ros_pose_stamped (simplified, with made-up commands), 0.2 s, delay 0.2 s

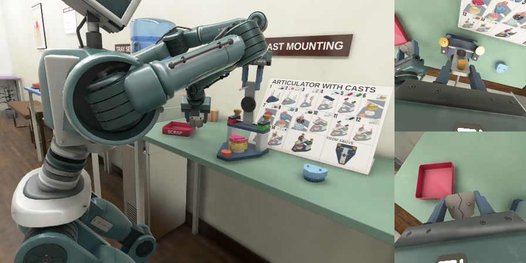R 409 173 86, 31 56 -77, 88 -48 0, 62. L 534 -4 241, -1 0 -100, 41 -91 0, 40. Base. Camera -4 -703 313, 41 87 -28, 91 -42 4
right_pose: {position: {x: 0.4092, y: 0.1730, z: 0.0863}, orientation: {x: -0.809, y: -0.479, z: -0.293, w: 0.172}}
right_gripper: {position: 0.0621}
left_pose: {position: {x: 0.5344, y: -0.0040, z: 0.2409}, orientation: {x: 0.977, y: 0.211, z: -0.006, w: 0.001}}
left_gripper: {position: 0.0403}
base: {forward: 0.0000, left: 0.0000, turn_left: 0.000}

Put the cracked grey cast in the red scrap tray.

right_pose: {position: {x: 0.3943, y: 0.2704, z: 0.0766}, orientation: {x: -0.743, y: -0.574, z: -0.272, w: 0.211}}
right_gripper: {position: 0.0580}
left_pose: {position: {x: 0.5347, y: -0.0039, z: 0.2400}, orientation: {x: 0.977, y: 0.211, z: -0.004, w: 0.001}}
left_gripper: {position: 0.0387}
base: {forward: -0.0003, left: 0.0001, turn_left: 0.000}
